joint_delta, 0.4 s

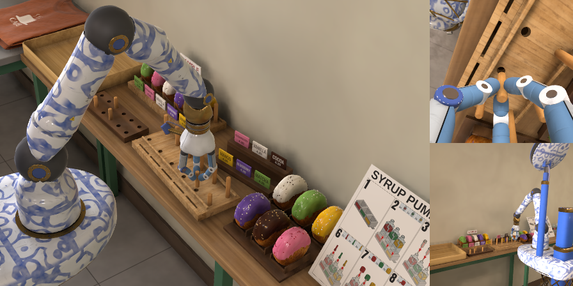R joints 30 24 25 122 -16 38 9, 438 -55 79, 0 0 -100, 100 -6 0, 7, tips 0 -11 146, 10 6 146, -11 6 146. Torso joints 509. Base. Camera -320 -1092 1170, 49 62 -61, 80 -60 3

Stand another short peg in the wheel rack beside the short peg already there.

R501505500504501492499493t500505498i492496496m507495496 B500500500
